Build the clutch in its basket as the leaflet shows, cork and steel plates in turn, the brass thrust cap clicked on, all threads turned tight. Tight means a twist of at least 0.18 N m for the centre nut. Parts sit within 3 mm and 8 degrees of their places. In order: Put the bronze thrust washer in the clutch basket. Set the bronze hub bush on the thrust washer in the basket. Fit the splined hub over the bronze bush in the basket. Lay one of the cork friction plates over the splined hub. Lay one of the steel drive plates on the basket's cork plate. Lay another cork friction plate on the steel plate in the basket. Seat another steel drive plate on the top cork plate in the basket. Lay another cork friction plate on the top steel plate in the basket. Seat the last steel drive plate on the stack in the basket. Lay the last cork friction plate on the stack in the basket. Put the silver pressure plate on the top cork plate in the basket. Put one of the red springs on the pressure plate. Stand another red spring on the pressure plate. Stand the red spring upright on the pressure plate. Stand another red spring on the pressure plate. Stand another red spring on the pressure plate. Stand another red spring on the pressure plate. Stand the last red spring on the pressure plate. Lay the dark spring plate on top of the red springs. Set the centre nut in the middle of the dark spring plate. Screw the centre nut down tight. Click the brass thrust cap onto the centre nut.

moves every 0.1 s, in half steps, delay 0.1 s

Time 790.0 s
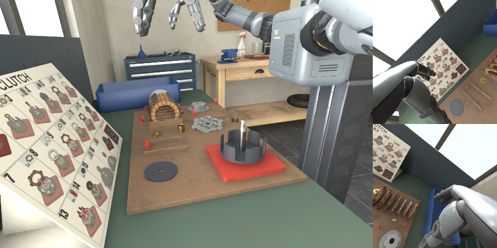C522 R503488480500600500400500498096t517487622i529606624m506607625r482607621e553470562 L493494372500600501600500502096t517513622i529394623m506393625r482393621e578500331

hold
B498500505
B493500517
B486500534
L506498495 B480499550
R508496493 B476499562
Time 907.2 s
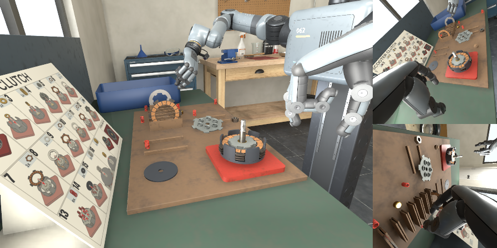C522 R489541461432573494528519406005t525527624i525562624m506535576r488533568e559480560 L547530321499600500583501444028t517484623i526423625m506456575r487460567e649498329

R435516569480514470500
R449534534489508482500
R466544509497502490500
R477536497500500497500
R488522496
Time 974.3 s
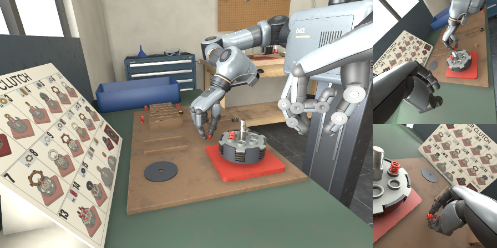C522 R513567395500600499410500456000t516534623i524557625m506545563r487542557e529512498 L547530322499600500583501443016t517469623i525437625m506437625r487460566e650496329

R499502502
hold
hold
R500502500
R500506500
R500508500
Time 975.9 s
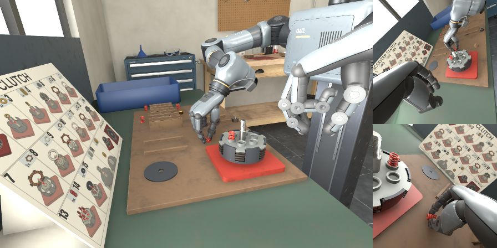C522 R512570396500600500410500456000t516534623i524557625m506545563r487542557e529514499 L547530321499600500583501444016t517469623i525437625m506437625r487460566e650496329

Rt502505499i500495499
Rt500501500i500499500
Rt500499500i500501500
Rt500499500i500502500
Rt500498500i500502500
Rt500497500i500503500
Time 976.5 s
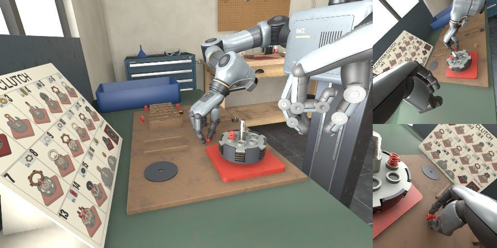C522 R512570395500600499410500456002t516533623i525559625m506545563r487542557e530514499 L547530321499600500583501444016t517469623i525437625m506437625r487460566e650496329

Rt501492500i501508500m500499503r500499503
Rt501492500i501509500m500498507r500499505
Rt501492500i501508500m500498508r500499507
Rt501494500m500500507r500499506
R500494500i500503500m500501505r500499505
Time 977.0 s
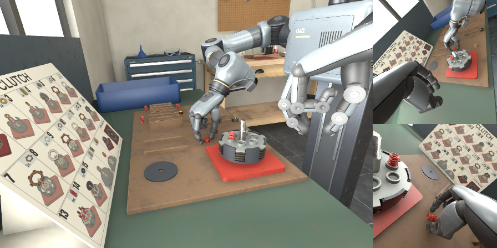C522 R512570395500600500410500456013t517525623i525568625m506543569r487541561e530514499 L547530321499600500583501444016t517469623i525437625m506437625r487460566e650496329

R500480500t500501500i500501500m500501504
R500464500t500512498i499492498m500500501r500500501
R502454501t501523495i498480494m500500497r500501498
R502454501t500501501i500498501m500500501r500500501
R500462500t501504499i500496499m500500501r500500499
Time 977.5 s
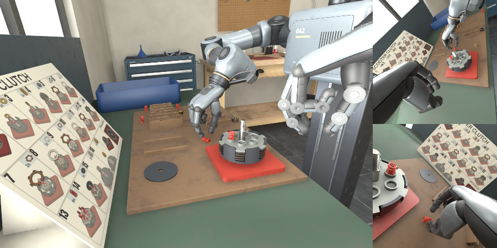C522 R512563395500600499410500456003t517533622i525561623m506544573r487540566e529512499 L547530321499600500583501444016t517469623i525437625m506437625r487460566e650496329

R500472500t499489503i501510503m500500502r500500502
Rr500500501
hold
hold
Lt500501500i500499500
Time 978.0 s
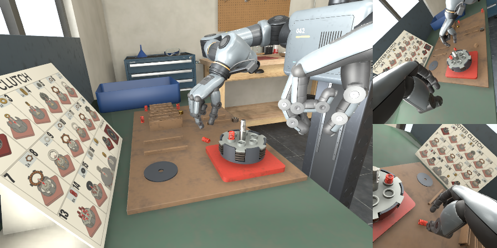C522 R512557396500600500410500456011t517527624i525566625m506544575r487540567e529510499 L547530321499600500583501444016t517469623i525437625m506437625r487460566e650496329

Lt500508502i501490502m500506495
Lt500523503i502475503m500517480
Lt500533501i503468501m500520463
Lt500535497i503469497m500512460
Li502481496m500503475
Lt500513497m500500489
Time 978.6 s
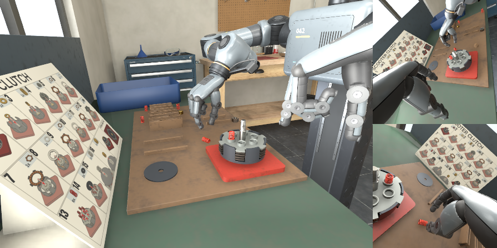C522 R512557396500600500410500456012t516527624i525567625m506544575r487540567e529510499 L547530321499600500583501444053t517500625i528404626m506458588r487460566e650496329

Lm500500495
Lm500499496
hold
R498496503502498501500 L496500509t501494502i500504501
R495488514502490501500 L486500532t500488502i499510501
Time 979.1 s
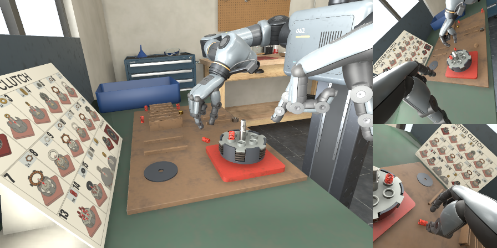C522 R512557396500600500410500456012t516527624i525567625m506544575r487540567e529510499 L547530321499600500583501444071t516513622i529395624m506456575r487460566e650496329

R491478526500480500500 L471500561t500486502i499511501
R485466543500468500500e499468567 L457498590t500488500i499512500
R480456560501454498500 L448498611t500491500i499512500
R473444575501442498500 L446500617500502500500t500491500i499512500
R470436583501436498500 L444500616t500488500i499512500e442514504
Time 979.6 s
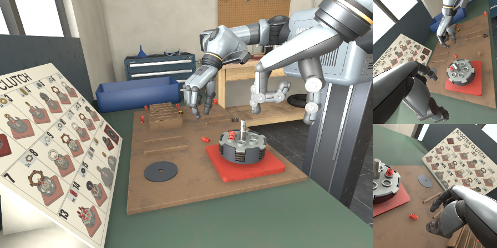C522 R509550404499600501424500436012t517527624i525567625m506544575r487540567e528504512 L538530339499600500582501443046t517496624i527411625m506456575r487460566e643499329

R469432584501434498500 L444500616t500489500i499512500
R472434577498436499500 L447502616t500491500i499512500
R476444565498446499500 L446510614500502500500t500493500i500505500
R481460548501460498500 L449528607t500493500i500505500
R487474533501474498500 L454558593t500500499i500505499
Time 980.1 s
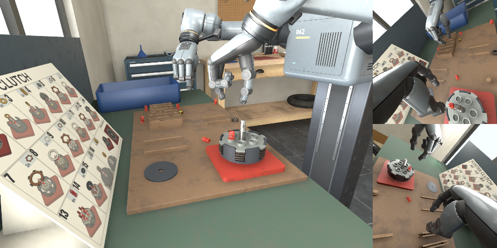C522 R501534425499600500470500405012t517527624i525567625m506544575r487540567e535493534 L522531371500600500582500442023t517482624i526429625m506456575r487460566e624504332

R493484520501484498500 L463584578t501490497i499515496m500500498r500500499
L470600563t500497500i500501500m500501500r500500501
L476598547500500503500t501490498i500506498m500500499r500500499
R500500500500500500500 L485578533t500502501i501493502m500500501r500500501
L493550520t499502501e492518511
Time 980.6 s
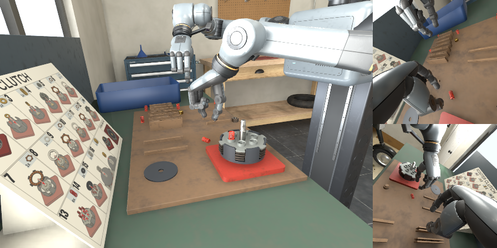C522 R499530429500600501483501401012t517527624i525567625m506544575r487540567e536491536 L512552391500600500581500442011t517474623i525436624m506457574r487460566e611515339

L497524508
hold
Li500499500
hold
hold
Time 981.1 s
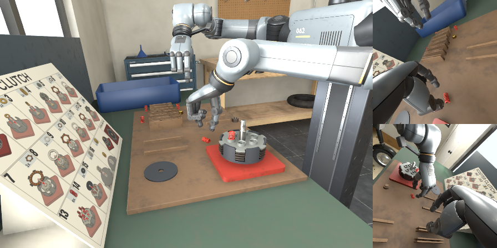C522 R499530430500600501484501401012t517527624i525567625m506544575r487540567e536491536 L511559394500600500581500442015t516476624i525432625m506456575r487460567e610517340

L501510498
L501520498
L500526500
L500526500
L500524500
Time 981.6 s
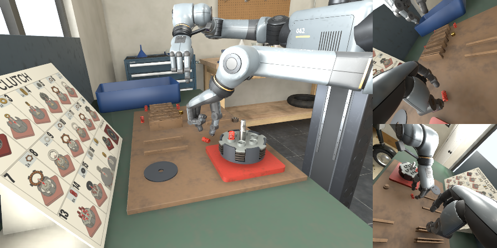C522 R499530429500600501483501401012t517527624i525567625m506544575r487540567e536491536 L511563394499600500581500442015t516476624i525431625m506456575r487460567e611519340

L500520500501502498500
L500512500
L500504500
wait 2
L500502500
L500506500500498503500
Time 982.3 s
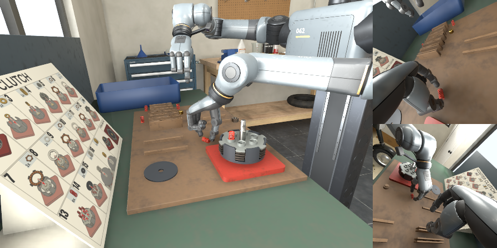C522 R499530430500600501483501401012t517527624i525567625m506544575r487540567e536491536 L511567394500600500581500441015t516476624i525431625m506456575r487460567e611521341

L500510500
L500510500
L500512500
L500512500
L502508501
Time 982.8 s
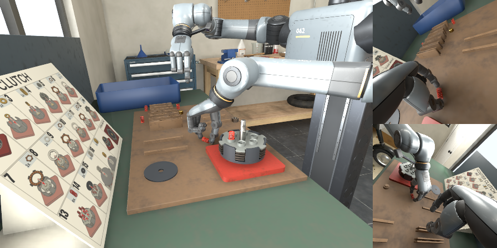C522 R499530430500600501483501401012t517527624i525567625m506544575r487540567e536491536 L511569394499600500581501442015t516476624i525431625m506456575r487460567e611522341

L500500500
Lt501500500
L500500500
hold
hold
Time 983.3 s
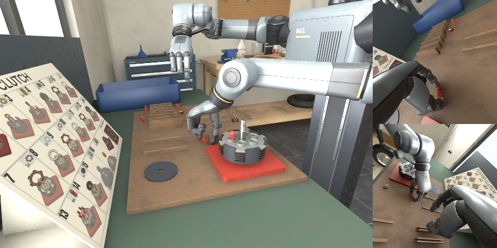C522 R499530429500600501483501401012t517527624i525567625m506544575r487540567e536491536 L511570394499600500581501442016t517476624i525431625m506456575r487460567e611522341

hold
Lt500496500i500503500
Lt500494500i500505500
hold
Lt500494500i499505500
Lt500497499i500502499
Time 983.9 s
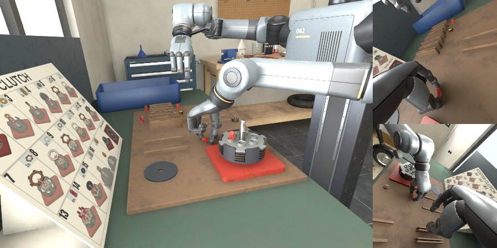C522 R499530430500600501483501401012t517527624i525567625m506544575r487540567e536491536 L511570394499600500581501442010t517472624i525435625m506456575r487460567e612522341

Lt501493498i500505498m500500499r500500498
Lt501490497i499508497m500500497r500500497
hold
Lm500500497r500500497
Lm500500497r500500497
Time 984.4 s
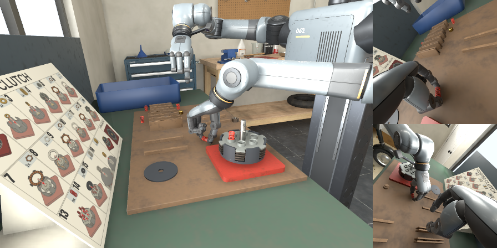C522 R499530430500600501483501401012t517527624i525567625m506544575r487540567e536491536 L511570394499600500581501442006t516469623i525437624m506456572r487460564e612522341

Lm500500497r500500497
Li499508498m500500497r500500497
hold
L500496500t502493498m500500497r500499497
L500478500
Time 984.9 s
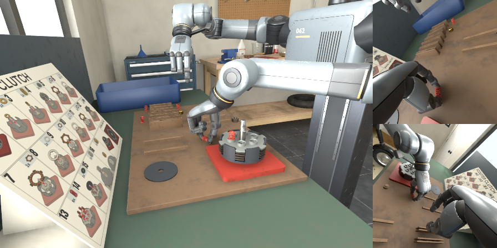C522 R499530430500600501483501401012t517527624i525567625m506544575r487540567e536491536 L511570394499600500581501442006t516469623i525437624m506456568r487460560e612522341

L500462500
L503466500m500500497r500499498
L503482500
L501506498
L500522500
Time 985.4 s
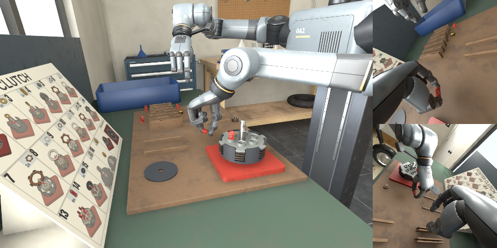C522 R499530430500600501483501401012t517527624i525567625m506544575r487540567e536491536 L511563394499600500581501442006t516469623i525437624m506456564r487458556e611520340

L500520500
L500508500
hold
hold
hold
L500504500
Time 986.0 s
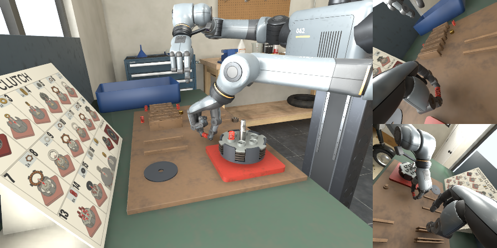C522 R499530430500600501483501401012t517527624i525567625m506544575r487540567e536491536 L511567393499600500581501442006t516469623i525437624m506456563r486458556e612521341

L500508500
L502510501
L500508500
L500508500
L500508500
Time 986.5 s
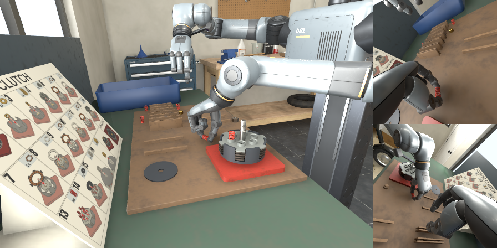C522 R499530430500600501483501401012t517527624i525567625m506544575r487540567e536491536 L511569394499600500581501442006t516469623i525437624m506456563r486458556e612522341

L500510500
L500508500
L500500500
hold
L500500500
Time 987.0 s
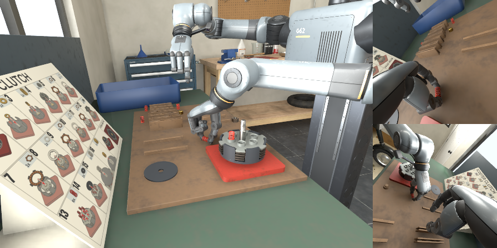C522 R499530430500600501483501401012t517527624i525567625m506544575r487540567e536491536 L511570394499600500581501442006t516470623i525437624m506456563r486458556e612523341

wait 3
Lt502494499i499506498m500499500r500499500
Lt501498500i500502500r500499500
Lt500501500i500499500m500501500r500501500
Li500499500m500501500r500501500
Lt500502500i500498500
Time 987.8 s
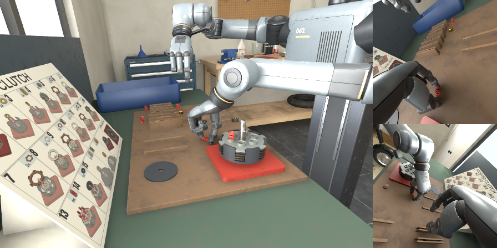C522 R499530430500600501483501401012t517527624i525567625m506544575r487540567e536491536 L511570394499600500581501442008t516470623i525436625m506455563r486457556e612523341

Lt500503500i500498500
Lt500506500i500495500m500500501r500500501
Lt501508500i501493500m500500506r500501505
Lt501509500m500500508r500502506
Lt501507500m500500508r500502506
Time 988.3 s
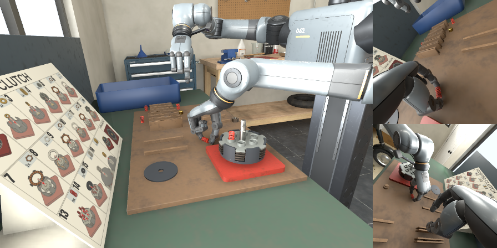C522 R499530430500600501483501401012t517527624i525567625m506544575r487540567e536491536 L511570394499600500581501442015t516476623i526431625m506456565r487458558e612523341

L500498500m500500505r500500505
L500486500t500500501m500500503r500500504
L500470500t500498500m500500502
L500458500t500497500
L502452501r500500501
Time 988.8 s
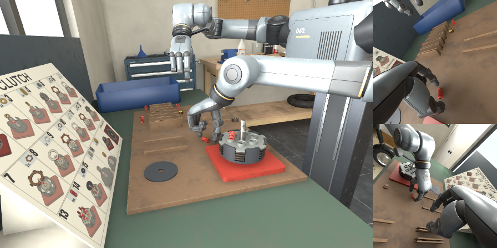C522 R499530429500600501483501401012t517527624i525567625m506544575r487540567e536491536 L511567394499600500581501442022t517481624i526428625m506457574r487460566e612521341

L502458501
L500468500
L500482500
hold
hold
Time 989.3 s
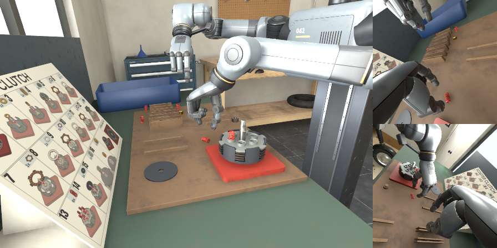C522 R499530430500600501483501401012t517527624i525567625m506544575r487540567e536491536 L511557394499600500581501442021t517479623i526428625m506457574r487460567e611518340

hold
L499506502500502500500t500497500i500503500
L496512502498504499500t500492499i499507499m500500499r500500499
Lt500499500i500501500m500500501r500499500
L499502502t500495499i500505499m500499500r500500499
Lt501485497i499515496m500500498r500500498
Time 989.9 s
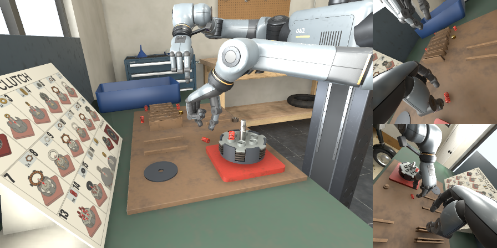C522 R499530430500600501483501401012t517527624i525567625m506544575r487540567e536491536 L511559394500600500580500441013t517475623i525433624m506457574r487460566e610518341

Lt500498500i500503500m500499500r500501500
L500502500t499504501i500495501m500500501r500500501
L500510500t499510502i501490503
L502520501
L502526501
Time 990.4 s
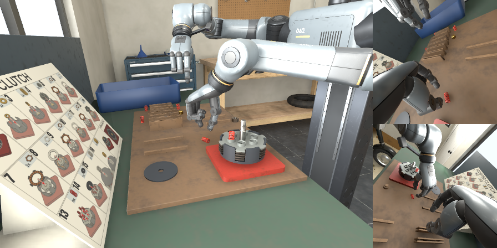C522 R499530430500600501483501401012t517527624i525567625m506544575r487540567e536491536 L511560394500600500580500440012t517473623i525433624m506456575r487460566e610518341

L502528501
L500526500503500500500
L500522500
hold
hold
